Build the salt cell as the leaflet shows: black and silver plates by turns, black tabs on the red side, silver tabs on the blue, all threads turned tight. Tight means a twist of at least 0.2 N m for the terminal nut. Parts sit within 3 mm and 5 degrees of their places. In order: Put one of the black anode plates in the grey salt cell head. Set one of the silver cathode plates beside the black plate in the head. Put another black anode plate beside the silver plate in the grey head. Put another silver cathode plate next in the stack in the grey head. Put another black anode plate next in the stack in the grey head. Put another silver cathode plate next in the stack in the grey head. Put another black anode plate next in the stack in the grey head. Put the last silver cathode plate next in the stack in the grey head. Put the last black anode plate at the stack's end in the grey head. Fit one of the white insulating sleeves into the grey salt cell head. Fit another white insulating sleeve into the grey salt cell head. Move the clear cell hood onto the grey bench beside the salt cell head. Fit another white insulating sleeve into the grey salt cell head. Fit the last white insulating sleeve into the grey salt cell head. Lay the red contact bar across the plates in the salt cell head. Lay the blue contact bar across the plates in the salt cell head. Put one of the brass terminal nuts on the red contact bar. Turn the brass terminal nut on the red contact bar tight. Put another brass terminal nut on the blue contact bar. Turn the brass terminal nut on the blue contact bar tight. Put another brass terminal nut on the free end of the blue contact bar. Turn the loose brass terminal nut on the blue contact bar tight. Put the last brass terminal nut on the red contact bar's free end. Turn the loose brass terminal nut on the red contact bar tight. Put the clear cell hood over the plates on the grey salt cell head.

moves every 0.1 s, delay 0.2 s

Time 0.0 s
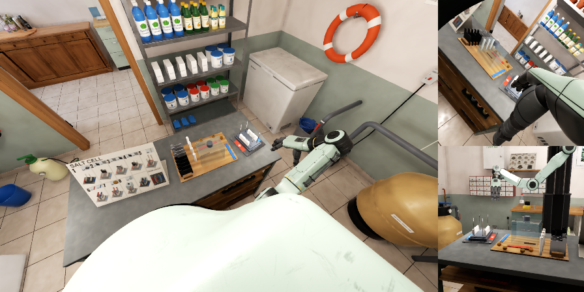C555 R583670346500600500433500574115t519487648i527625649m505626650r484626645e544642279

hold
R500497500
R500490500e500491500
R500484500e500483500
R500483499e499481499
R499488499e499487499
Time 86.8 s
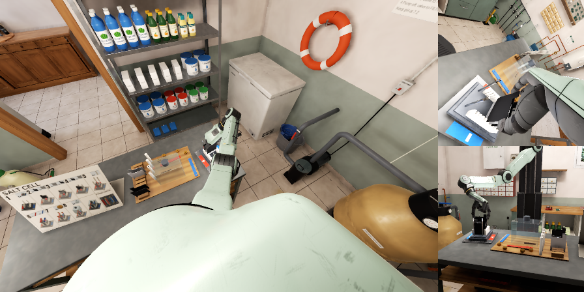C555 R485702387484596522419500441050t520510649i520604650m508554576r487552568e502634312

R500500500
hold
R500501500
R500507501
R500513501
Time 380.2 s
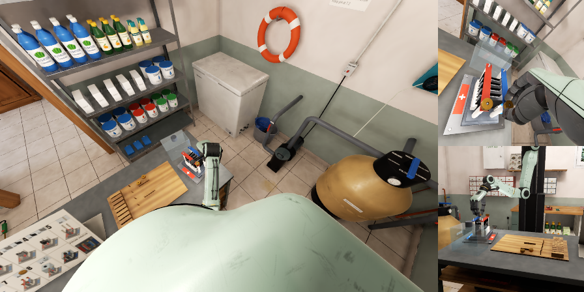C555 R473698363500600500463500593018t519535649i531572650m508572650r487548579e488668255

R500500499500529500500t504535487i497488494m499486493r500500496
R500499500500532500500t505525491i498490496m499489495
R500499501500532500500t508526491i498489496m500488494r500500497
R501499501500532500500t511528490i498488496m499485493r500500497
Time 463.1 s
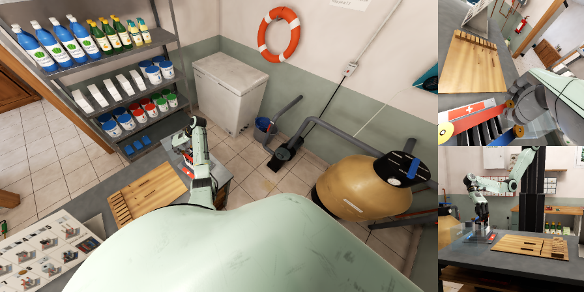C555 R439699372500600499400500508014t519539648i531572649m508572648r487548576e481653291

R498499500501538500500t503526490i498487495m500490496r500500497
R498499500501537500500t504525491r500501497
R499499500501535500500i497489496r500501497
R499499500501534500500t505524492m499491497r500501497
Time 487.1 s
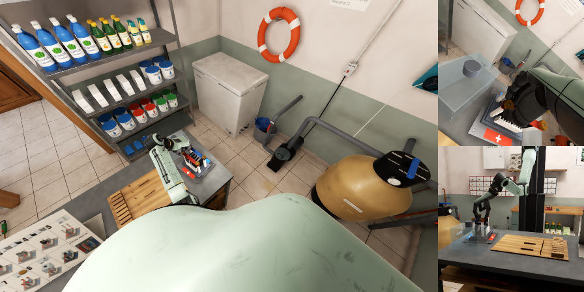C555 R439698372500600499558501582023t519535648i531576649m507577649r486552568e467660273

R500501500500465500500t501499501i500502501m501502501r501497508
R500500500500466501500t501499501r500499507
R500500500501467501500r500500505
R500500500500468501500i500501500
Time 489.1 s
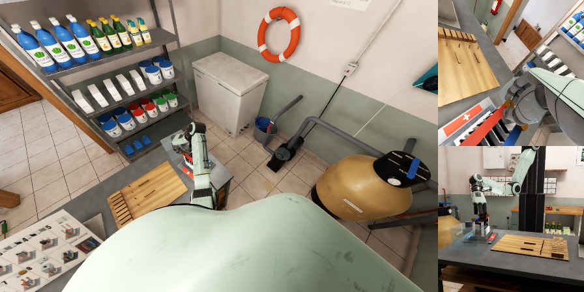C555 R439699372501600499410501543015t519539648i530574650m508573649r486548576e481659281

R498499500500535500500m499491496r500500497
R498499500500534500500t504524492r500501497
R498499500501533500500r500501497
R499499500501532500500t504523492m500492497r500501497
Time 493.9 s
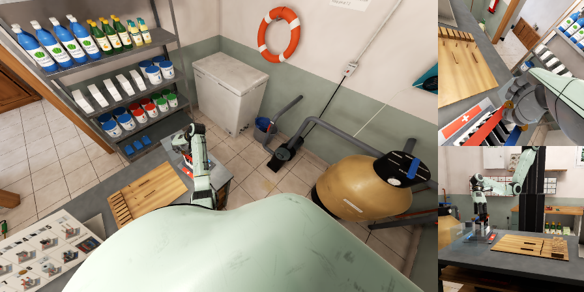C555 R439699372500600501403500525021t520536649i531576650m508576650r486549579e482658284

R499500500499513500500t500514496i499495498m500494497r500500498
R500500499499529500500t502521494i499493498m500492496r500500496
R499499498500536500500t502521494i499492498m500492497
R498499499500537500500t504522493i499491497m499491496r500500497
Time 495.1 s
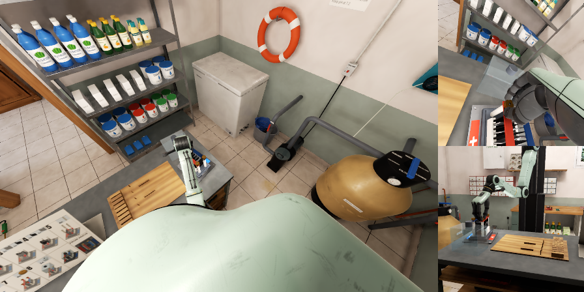C555 R439699372500600500479500598014t518539648i530573649m508571649r486550570e478665266

R498499500500533499500i499493498r500502498
R498499500501535500500t504516495m500494497
R498499501500535500500t503515496i499493498
R498500501500536499500t503514496
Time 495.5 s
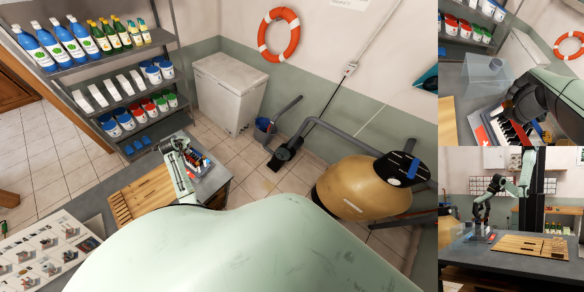C555 R439699372500600500530500595014t519539648i531573649m508571650r486552567e472663268

R499499501500539499500m500494498
R499499501500540500500t504514496i499494498m500495498
R499499501500541500500
R499499501499541499500
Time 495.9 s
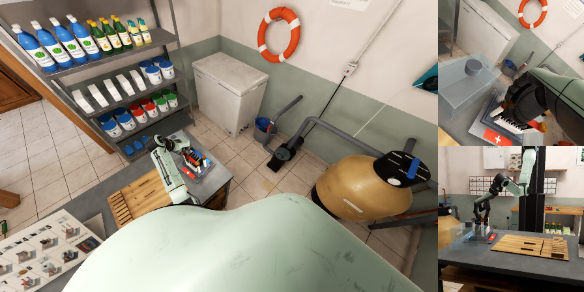C555 R439699372499600500577500564014t518539648i531573649m508572649r486552567e463658277

R500499501499534499500
R500499500499519499500
Rt506514496m499493497
R501499500500501500500
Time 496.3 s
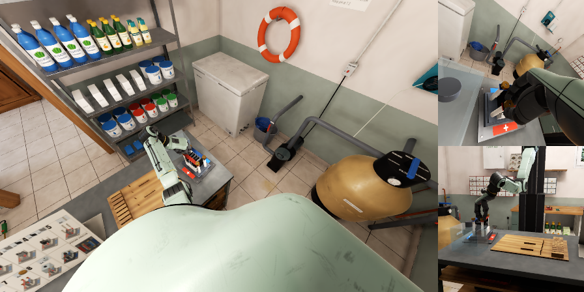C555 R439699372500600500597500524014t518539648i531573649m508573650r486552567e457650287

hold
Rt507515496i498494498m500492497
R501499500500500500500t504509498i499496499m500495499
R501499500500498500500t501502500i500499500m500499500
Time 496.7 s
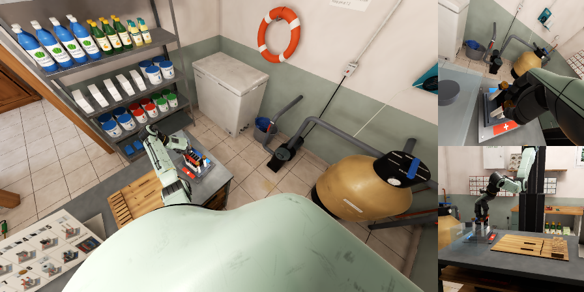C555 R439699372500600500597500522014t518539648i531573649m508572649r486552567e456649289

R500499500500497500500t500499500i500501500m500501500
R500499500500496500500
R500500500500490500500t500500499i500501500m500502500
R500501500500475500500t500500499i500501500
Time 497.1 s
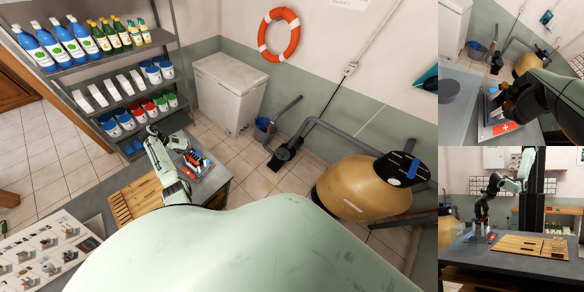C555 R439698372500600500596500527018t518537649i531574649m508573650r486552567e456650288

R500500499500463500500t500497500i500504500m500505500
R501499499500460500500t500496500i500503500m500504499
R501500499501461501500t500496500
R500501500501461501500t501498500i500501500r500498504
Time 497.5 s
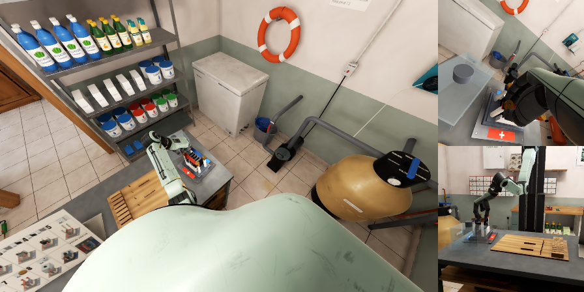C555 R439698372501600499572500569024t518535648i531577649m508578650r486552567e464658277

R500501500500463500500t501500500i500501500r500497507
R500500500500465500500r500497509
R500500500501466501500i500501501m500501501r500498508
R500500500501467501500t501500501r500499506
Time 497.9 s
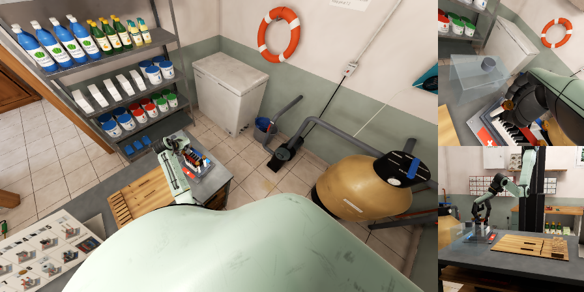C555 R439698372501600499524500597026t518533648i531578649m508579649r486549573e473663268

R500500500500468501500t501500500
R500500500500468501500t501500500
R500501500500468501500
R500501500499468501500
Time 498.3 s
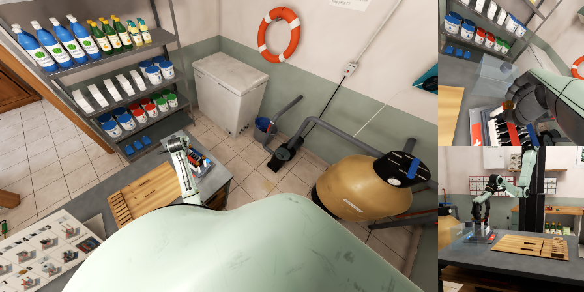C555 R439698372501600500474500596027t519533649i531579650m508580650r486548579e478664266

R500500500499468501500
R500500500499467501500
R500500500499465501500
R500500501499464501500t500501501i500497500m500498500
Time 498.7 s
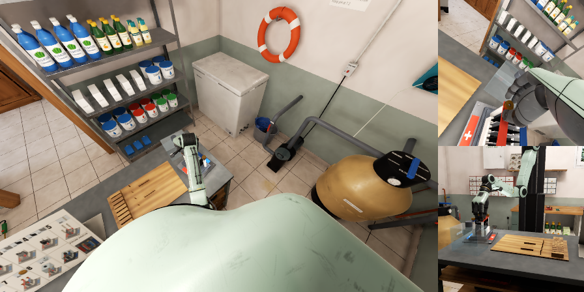C555 R439698372501600500431500572027t519533648i531579650m508580650r486548579e481663272

R500500501499463500500t500504500i500493500m500495500
R500500500499462500500t500505500
R500499500499468501500t500506500i500493500m500495500
Rt500501500i500494500m500495500
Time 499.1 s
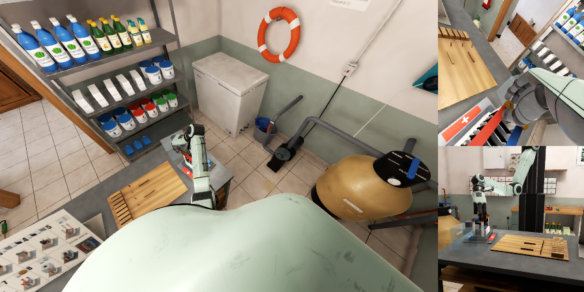C555 R439699372501600501403501523020t520535649i531573651m508576650r486548579e481656286

R500499500499499500500i499498500m500495500
R500500500499504500500t499503499i499496499m500499500
R500500500499510500500t500514496i498491497m500496497r500500499
R500500500500523500500t502527492i498486495m500490495r500500497
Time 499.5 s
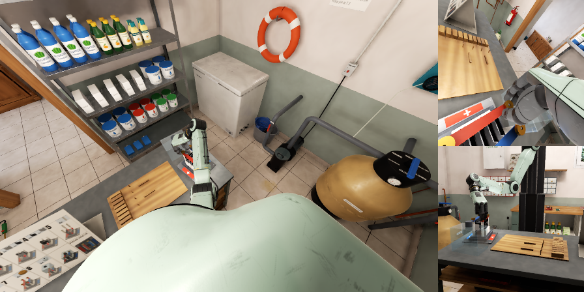C555 R439698372500600500401500513018t520535649i531571651m508572651r486548579e482654290

R500500500500534500500t504537485i496481492m499484492r500500496
R500499499500537500500
R499499500501536500500t507534487r500500497
R499499501501534500500t510528490i497485494m500486494r500500497
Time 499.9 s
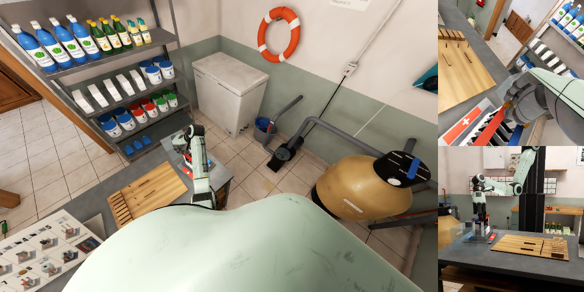C555 R439699372500600499416501555011t514540648i531568650m507572649r486548576e481660278

R500499502501533500500t512524492i498488496m500488495r500500497
R501499502501533499500t514526491m500487494r500501497
R501499501500533499500t515528490i497488495r500501497
R501499501500532500500t515527491i496488495m500486494r500501497
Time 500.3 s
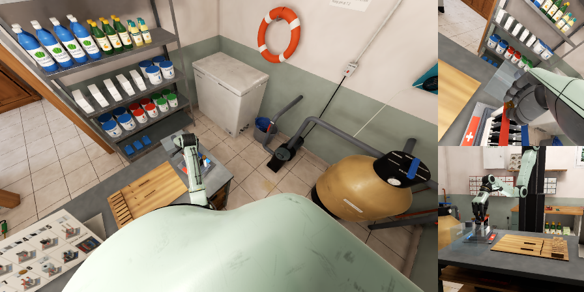C555 R439699372500600500454500589011t512539648i532567650m508573650r486549572e480664268

R501499501500532500500t516526492i496489496r500501497
R501499501500533499500
R501500500500534499500t517525492i496490496r500502498
R502500500500535499500t519524492i496491496m498487494
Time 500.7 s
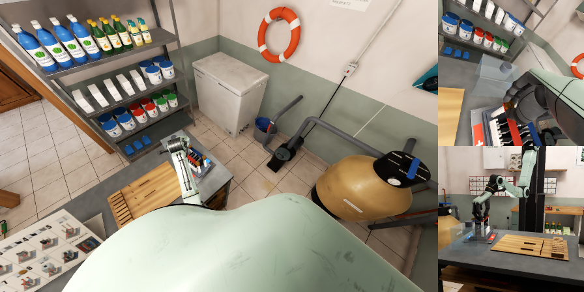C555 R439698372500600500501500600012t512539648i532566650m509574650r486550568e476664266

R504500500499537499500t508520493i498494497m498487494
R505500498499538499500t497512496i499495498m498482492
R505501496499538499500t492514494i499492496m499487494
R503501495499527499500t491511495i498493497m500488495
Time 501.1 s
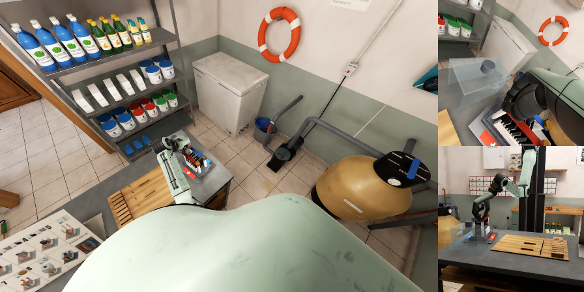C555 R439698373499600501553499585000t532553645i530562648m507572649r486552567e469661271

R503502494498512499500m500489495
Rt491513495i498491497m500488495
R502503493
Rt495511496
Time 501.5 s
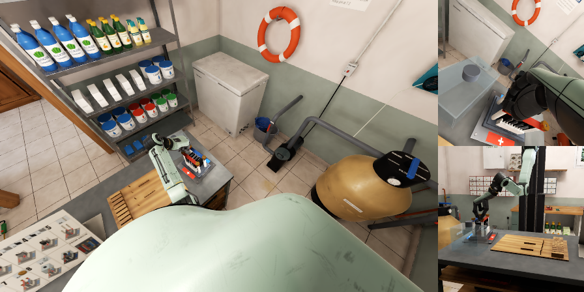C555 R439698373500600502572499569000t531553645i530565649m508572650r486552567e465658276

Rt494506498i498492497m499492496r500500501
Rt491493502i500503499m500500499r500498506
Rt489481504i501515501m500508500r500497509
R502504494t489478504m500510500r500500508
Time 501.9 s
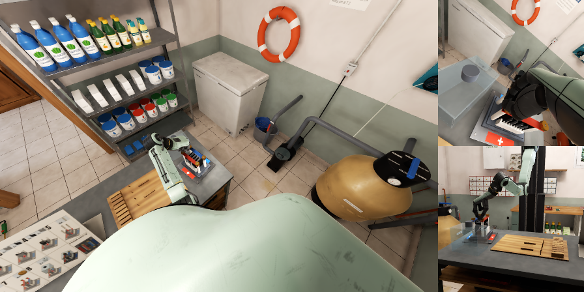C555 R439697373500600502572499569000t532553645i530567650m508571649r486551569e464658276

Rt487474504i500511500m500510500r500499507
Rt488482502m500505501
R500502499t495494500m500501500
Rt500502500m500499500
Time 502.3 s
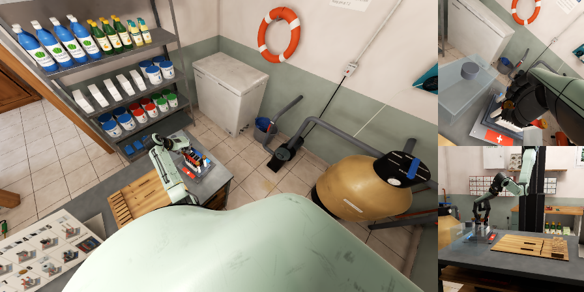C555 R439698373500600501572499569034t519528649i531581650m508582650r486549579e464658276

Rm500499500
Rt502504500
hold
hold
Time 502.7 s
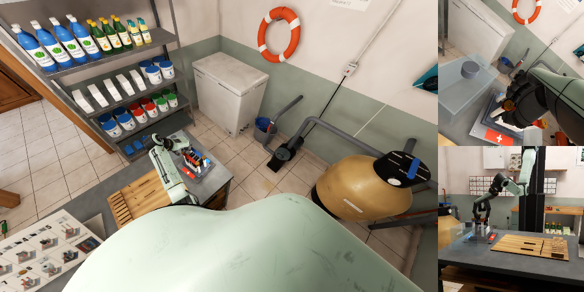C555 R439698372500600500572500569033t519530649i531581650m508582650r486548579e464658276

R500500500500498500500m500499500
R500500500500496500500i500501500
R500500500500495500500t501505499i500499500m500497499r500500499
R500500500500493500500t500501500i500500501m500499500r500500501
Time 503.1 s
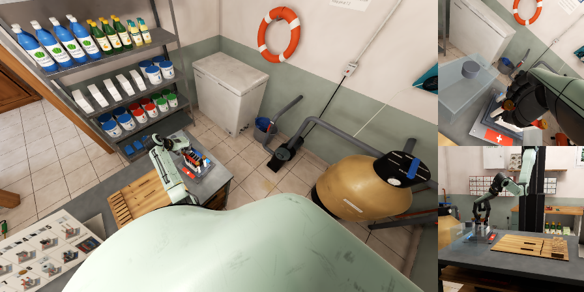C555 R439698372500600500570500571031t519531649i531581650m508581650r486548579e465659275

R500500500500482500500t500501500i500501500r500500501
R500500500500470500500t501507498i500497499m500496499r500500499
R501500499500465500500t500500501i500498500m500499500r500500499
R501500499500465501500t500504500i500497500m500498500
